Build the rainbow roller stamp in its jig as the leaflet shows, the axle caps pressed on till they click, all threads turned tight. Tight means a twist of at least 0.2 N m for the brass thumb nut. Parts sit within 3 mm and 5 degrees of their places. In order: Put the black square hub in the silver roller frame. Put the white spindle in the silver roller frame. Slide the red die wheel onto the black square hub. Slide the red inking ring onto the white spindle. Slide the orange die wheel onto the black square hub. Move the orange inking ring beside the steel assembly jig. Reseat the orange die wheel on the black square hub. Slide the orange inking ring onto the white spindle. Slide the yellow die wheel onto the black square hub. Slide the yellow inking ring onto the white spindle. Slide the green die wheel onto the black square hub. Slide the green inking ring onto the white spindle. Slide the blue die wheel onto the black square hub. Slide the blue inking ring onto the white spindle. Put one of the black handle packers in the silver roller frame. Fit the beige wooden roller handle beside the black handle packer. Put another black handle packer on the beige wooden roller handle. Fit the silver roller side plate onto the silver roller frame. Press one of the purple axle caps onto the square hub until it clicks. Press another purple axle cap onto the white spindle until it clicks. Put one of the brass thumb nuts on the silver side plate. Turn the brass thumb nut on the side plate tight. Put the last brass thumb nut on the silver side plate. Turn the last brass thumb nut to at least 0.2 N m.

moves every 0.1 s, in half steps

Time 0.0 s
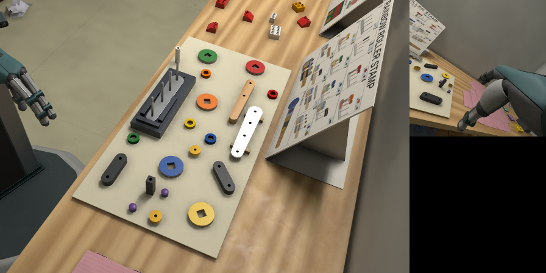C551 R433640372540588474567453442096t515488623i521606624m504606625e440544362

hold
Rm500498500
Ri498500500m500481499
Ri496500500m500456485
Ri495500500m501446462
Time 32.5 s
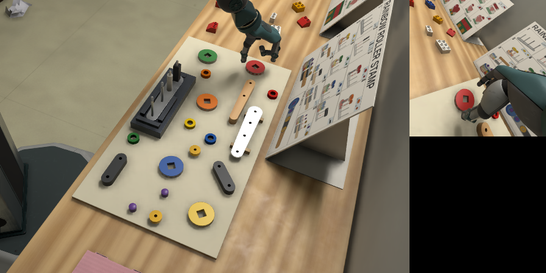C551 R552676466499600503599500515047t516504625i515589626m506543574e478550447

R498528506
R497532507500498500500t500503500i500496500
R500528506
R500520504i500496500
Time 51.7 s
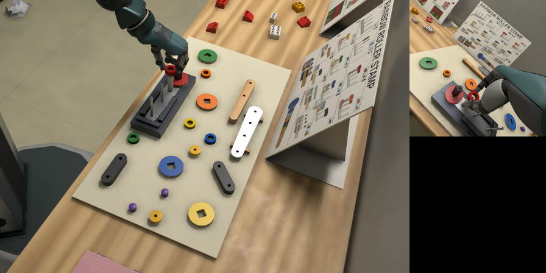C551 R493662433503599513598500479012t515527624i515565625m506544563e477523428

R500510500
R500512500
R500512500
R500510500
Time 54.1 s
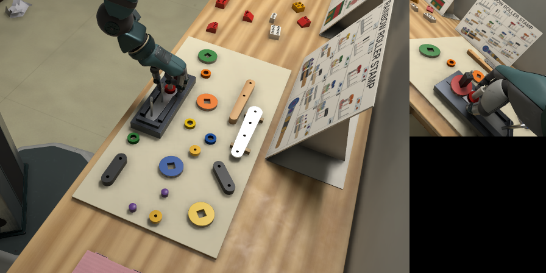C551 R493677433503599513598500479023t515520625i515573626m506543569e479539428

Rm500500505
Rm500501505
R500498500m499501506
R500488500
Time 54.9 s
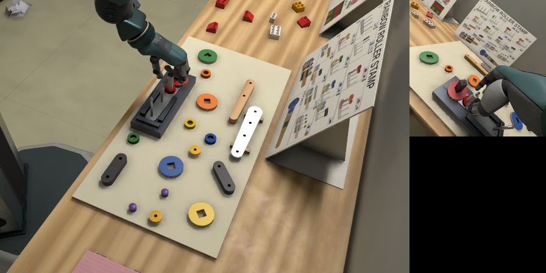C551 R493667433503599513598500480024t515520625i515574626m506544576e478528428

R511436500493492501500t500495500i500505500m500500498
R524460499488482502500t500484500i500516500
R537484500481474503500
R541500499480472503500
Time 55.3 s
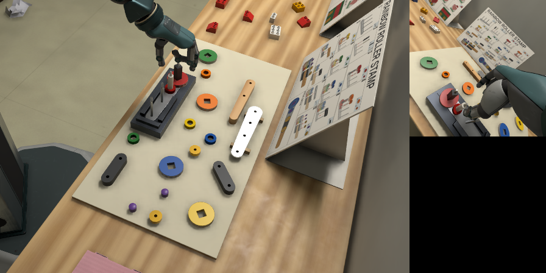C551 R497658432500600504600500492043t515508625i515587626m506544574e475517428

R541508499480470501500
R539510500479470498500
R539512500479470498500
R537516500479472498500
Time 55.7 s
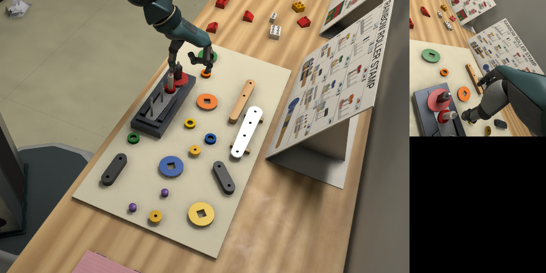C551 R506660431501599489599500514048t515504624i515589626m506544574e476519430

R537518500478472495500
R535524499479472494500
R535534499479472494500
R530546499481476493500
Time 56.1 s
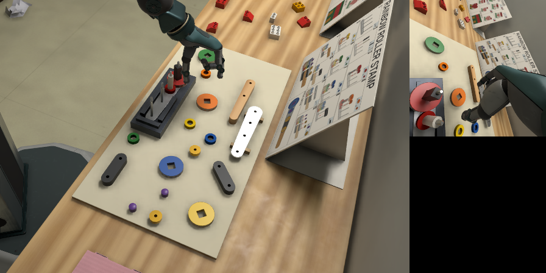C551 R514665430509596474594501534048t515504624i515589626m506544574e477525431

R522556500486482492500
R511548500
R502534501
R500518500500500500500
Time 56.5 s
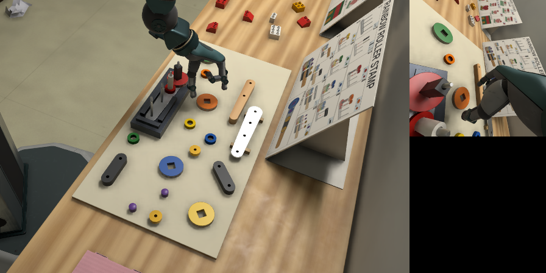C551 R517675430514594469591500542048t515504624i515589626m506544574e479536431

hold
hold
hold
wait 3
R500506500
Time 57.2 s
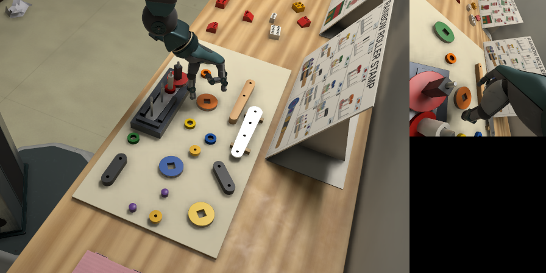C551 R517676430514594469591501542048t515504624i515589626m506544574e479537431

R500516500502502501500
R500526500
R500532500502502501500t500505500i500496500
R497530501
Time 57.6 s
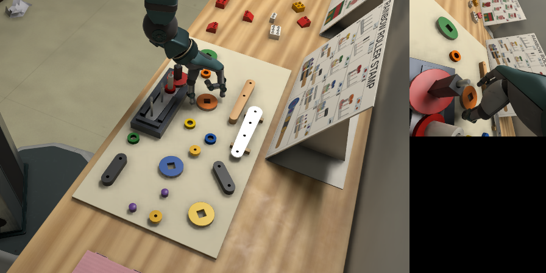C551 R517682430513595470591501541044t515506625i515587626m506544574e480542431

R500520500i500496500
R500510500t500504500i500496500
Ri500496500
Rt500504500i500496500
Rt500503500i500496500
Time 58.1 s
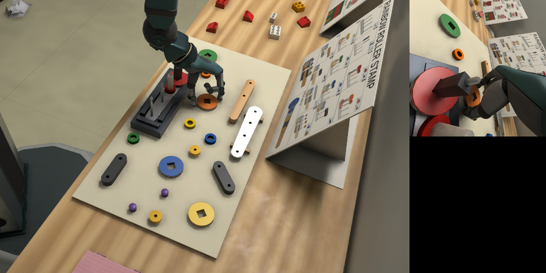C551 R517683430513595470591500541036t515512624i515582626m506544574e480544431

Rt500503500i500496500
Rt500503500i500495500
Rt500499500i500500499
Rt500503500i500496500m500500499
Rt501508499i501493499m501500497
Rt501511499i501490499
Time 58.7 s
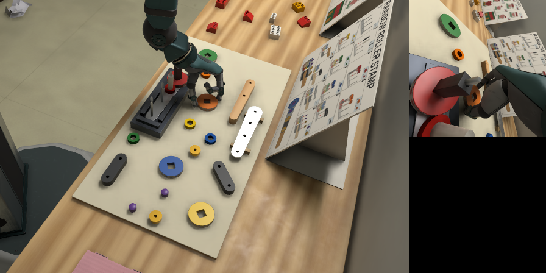C551 R517684430513595470591500541033t515513624i515580625m506544573e480544431

Rm500500497
Rt500511499i501489499m500500497
Rm500500497
R501500498506508502500m500500497
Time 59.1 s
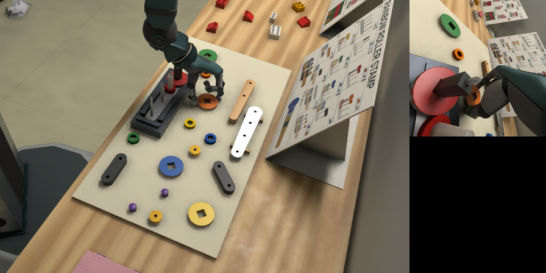C551 R517684430512595470592500540032t515514624i515579625m506544569e480544431

R501500498513516505500i501489499m500500497
R503498497517522505500
R503498497517524505500t501511499m500500497
R501500496519526506500
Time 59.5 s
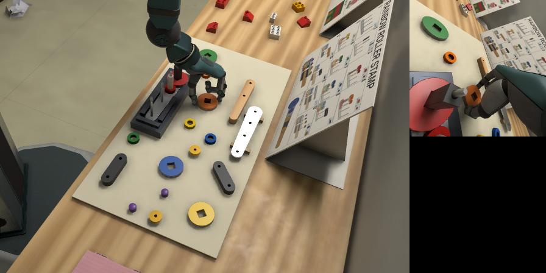C551 R517683430505598481597500524032t515514624i515579625m506544565e480543430

R501500496519528506500
R501498496518528503500m500501498
R500500496519526501500
R500500496519526501500
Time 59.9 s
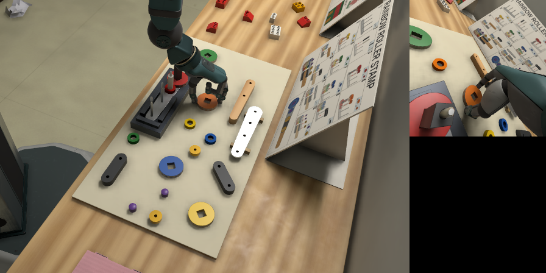C551 R517683430500600495600500504033t515514624i515579625m506545563e480543428

R500500496517526500500t501508499i500492499
R500500496517524500500t500503500i500497500
R499502497513520499500t500499500i500501500
R501500498509512499500t500497500i500503500
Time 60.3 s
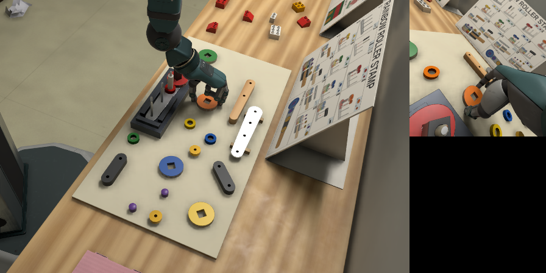C551 R517684430500600506599500488035t515513624i515581625m506545563e480543427

R500500500t500495500i500505500
Rt500495500i500505500m500499505
R500500500t500497500i500503500m500498507
Rm500498508
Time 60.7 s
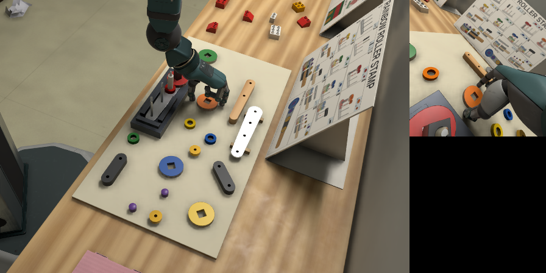C551 R517684430500600507599500487041t515508624i515586625m506543569e480543427

Rm500500506
Rm500501504
hold
Rt500504500i500495500
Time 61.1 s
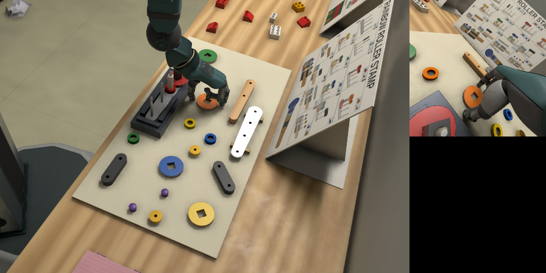C551 R517683430500600507599500487041t515508624i515585625m506544574e480543427

R501500498m500500501
Rt500504500i500495500
Rt500504500i500495500
Ri500495500
Rt501500500i500499500
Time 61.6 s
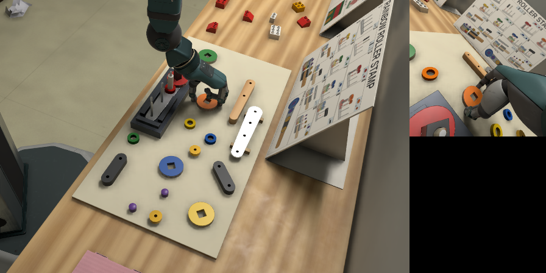C551 R517683430500600506599500487034t514512625i515579625m506544574e480543427

Rt501504500i501495500m500500499
Rt501509499i501492499m500500497
Rt500510499i501490499
Rt500512499i501489499m500500497
Rm500500497
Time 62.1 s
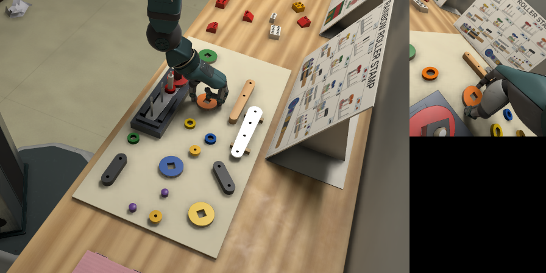C551 R517684430500600506599500487033t515513624i515578625m506544571e480543427

R500498500m500500497
R500490500m500500497
R500476500
R500454500t501511499m500500497
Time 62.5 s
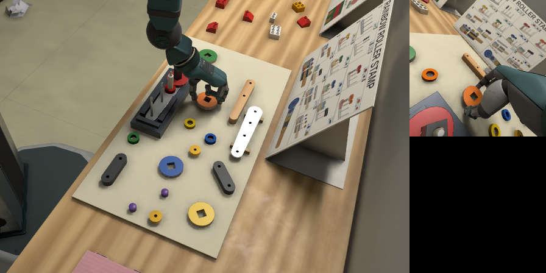C551 R517681430500600506599500487033t515513624i515578626m506544568e480541427

R500438500
R499428502m500500497
R491428505
R470438516500496500500
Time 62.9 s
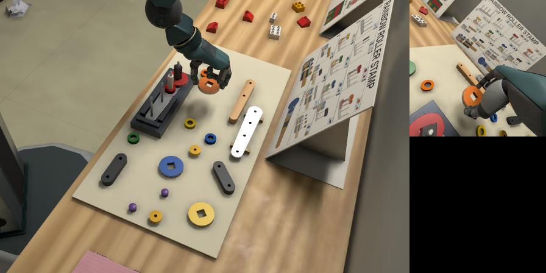C551 R517667430501600507599500487033t515513624i515578626m506544564e478527427

R448448528500492500500m500501498
R432462541500488500500
R426472545500488500500
R434484540499488502500
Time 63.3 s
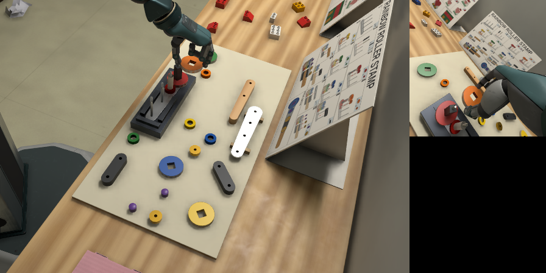C551 R503658437501600506600499494033t515513624i515578626m506545562e475517432

R449494531499490502500
R471508518
R487516510
R496512505
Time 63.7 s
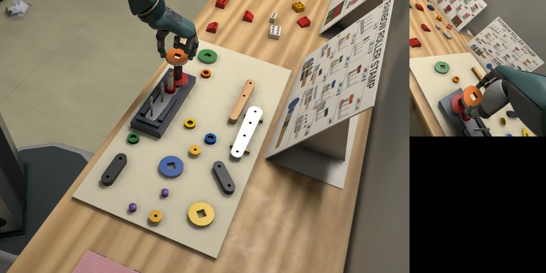C551 R496658442500600506600500499033t515513624i515578626m506545562e475518436

R499504502
R500500500500500500500
hold
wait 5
R500502500
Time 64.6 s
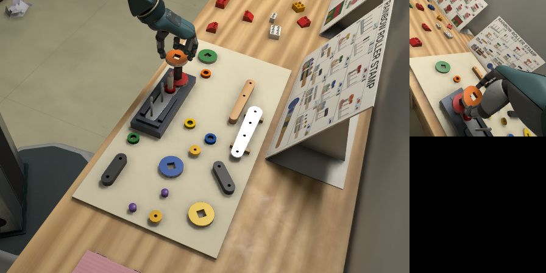C551 R496659442500600506600500499033t515513624i515578626m506545562e476519436

R500506500
R500508500502502501500
R500510500
R500510500503504499500
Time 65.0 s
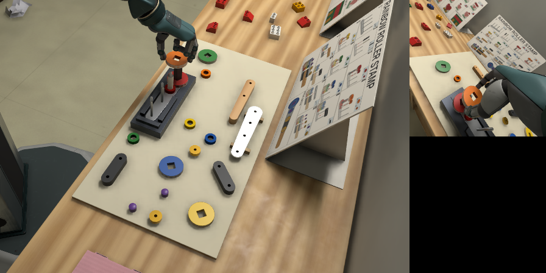C551 R496661442500600507600501498033t515513624i515578626m506545562e476520436

R501510498
R499512497
R500512500502502501500
R500510500
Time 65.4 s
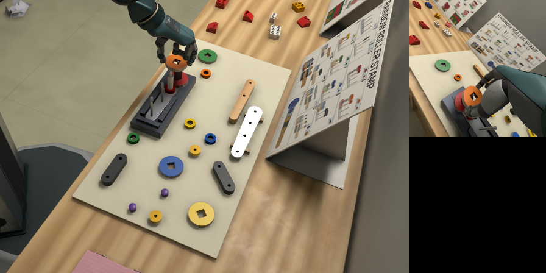C551 R496663442500600508600500496033t515513624i515578626m506545562e477523436

R500510500
R498510499
R500510500
R500508500
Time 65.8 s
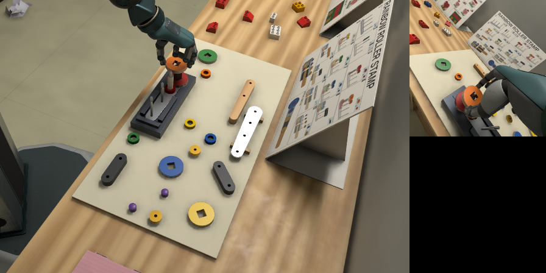C551 R496665442500600508600500496033t515513624i515578626m506545562e477525436

R500500500
hold
hold
hold
hold
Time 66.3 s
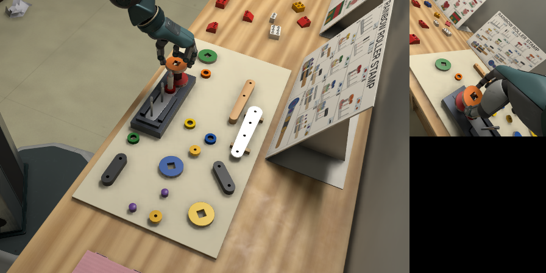C551 R496664442500600508600500496033t515513624i515578626m506545562e477525436

hold
R500496500
R500494500
R500494500
hold
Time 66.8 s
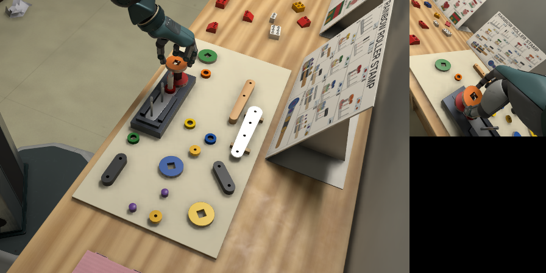C551 R496664442500600508600500496033t515513624i515578626m506545562e477524436

hold
hold
R502500501
R504502500
R506504500
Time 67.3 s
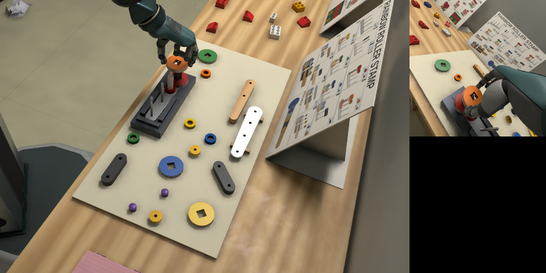C551 R496664442500600508600500496033t515513624i515578626m506545562e477524436

R504506501
R504506501
R502506501
R500506500
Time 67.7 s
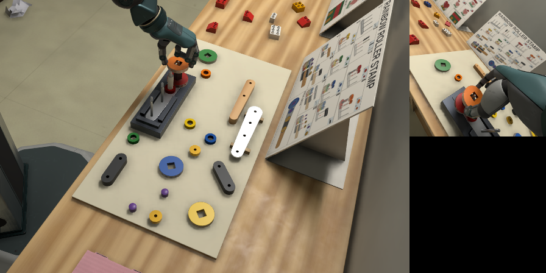C551 R497665442500600508600500496033t515513624i515578626m506545562e477525436

R500500500
hold
hold
hold
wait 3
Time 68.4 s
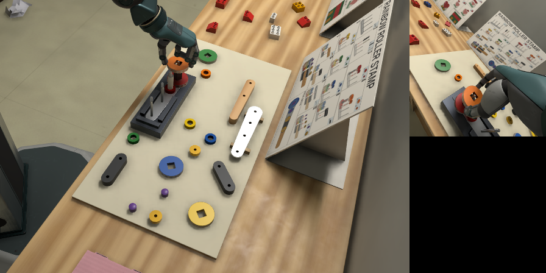C551 R497664442500600508600500496033t515513624i515578626m506545562e477524436

R500496500
R500492500
R502492501
hold
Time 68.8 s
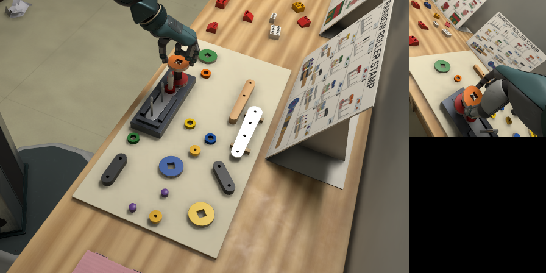C551 R497663442500600508600500496033t515513624i515578626m506545562e477523436

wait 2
R500502500
R500506500
R500510500
R500510500
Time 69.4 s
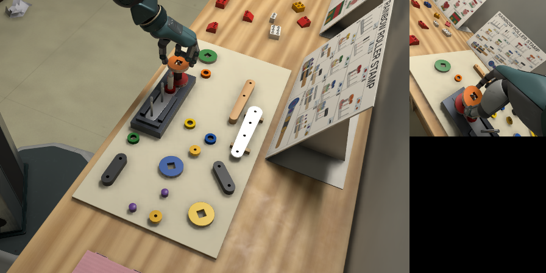C551 R497664442500600508600500496033t515513624i515578626m506545562e477524436

R500506500
R500500500
hold
hold
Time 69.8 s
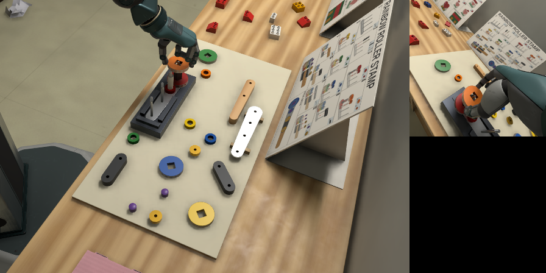C551 R497664442500600508600500496033t515513624i515578626m506545562e477524436

hold
hold
hold
R501494498
R500490500
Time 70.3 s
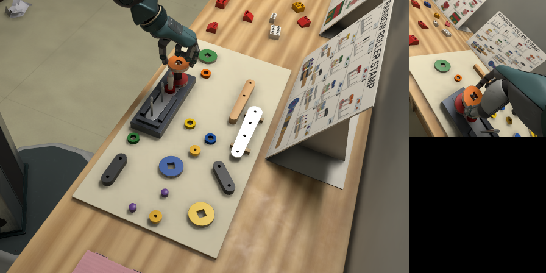C551 R497664442500600508600500496033t515513624i515578626m506545562e477524436

R500492500
hold
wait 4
R500504500
R501506498
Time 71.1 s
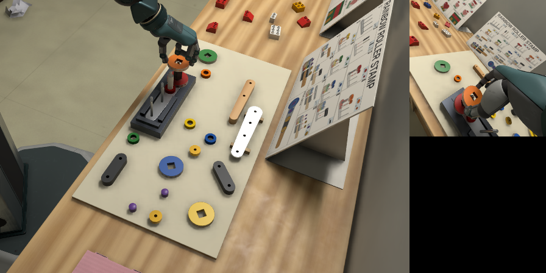C551 R497663442500600508600500496033t515513624i515578626m506545562e477523436

R501508498
R500510500
R500510500
R500500500
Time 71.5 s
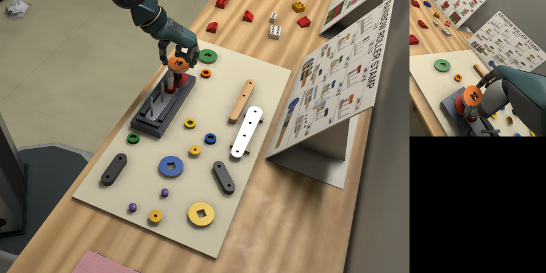C551 R497665442500600508600500496033t515513624i515578626m506545562e477525436

hold
hold
hold
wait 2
R500496500
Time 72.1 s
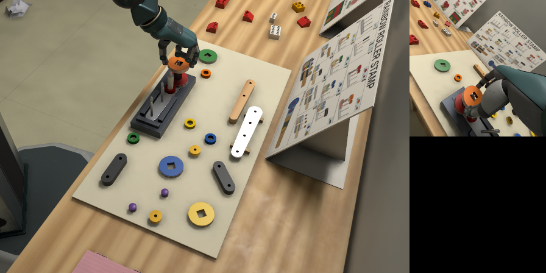C551 R497664442500600508600500496033t515513624i515578626m506545562e477524436

R500494500
hold
R500498500
hold
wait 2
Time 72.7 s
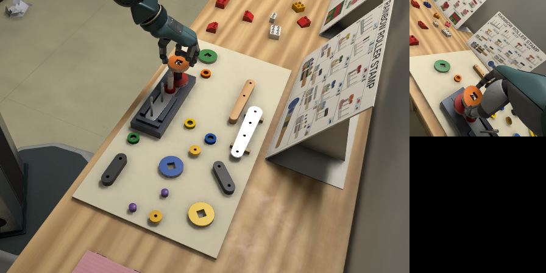C551 R497664442500600508600500496033t515513624i515578626m506545562e477524436

R498502499501502498500
R498504499
R498506499
R500506500
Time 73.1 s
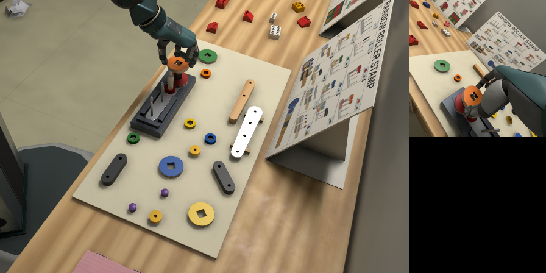C551 R497664442501600509600500495033t515513624i515578626m506545562e477525436

R500506500
R500508500
hold
R500500500
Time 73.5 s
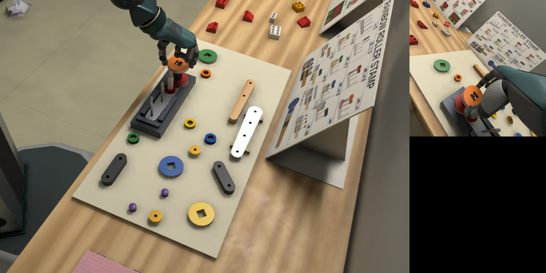C551 R497665442501600509600499495033t515513624i515578626m506545562e477525436

hold
hold
hold
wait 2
R500496500
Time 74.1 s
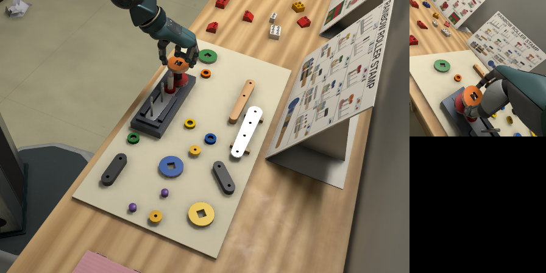C551 R497665442501600509600500495033t515513624i515578626m506545562e477525436

R500492500
hold
hold
hold
hold
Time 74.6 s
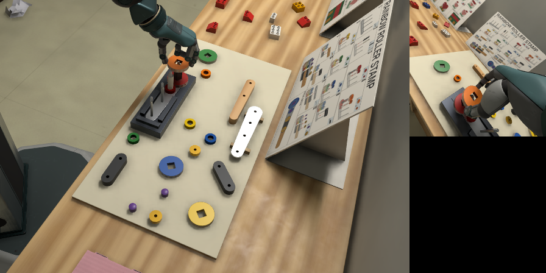C551 R497664442501600509600500495033t515513624i515578626m506545562e477524436

R499504502
R501508503
R502508501
hold
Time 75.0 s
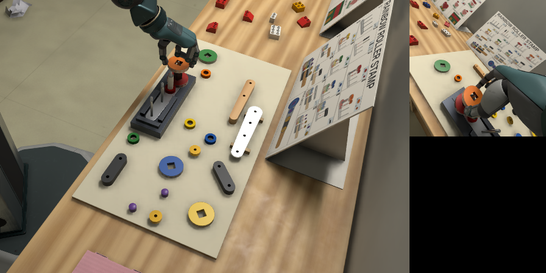C551 R497665442501600509600500495033t515513624i515578626m506545562e477525436

R500504500
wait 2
R500514500499500502500
R500528500
R498538499
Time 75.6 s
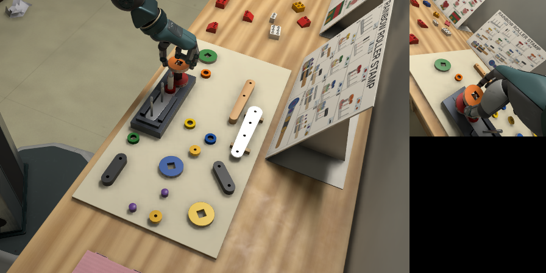C551 R497667442500600509600500495032t515514624i516577626m506545562e478527436

R500538500t501507499i500493499
R498530499503504499500t500498500i499503500
R498520499505508498500t499492501i499509501
R501510498504506500500t499490501i500510501
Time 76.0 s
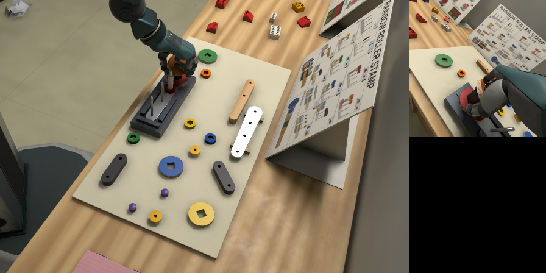C551 R497673442501599511600500492028t515517624i515575625m506545562e479534436

Rt500491500i500509500
R498504499t500493500i500508500m500500503
Rm500499508
Rt500498500m500498513
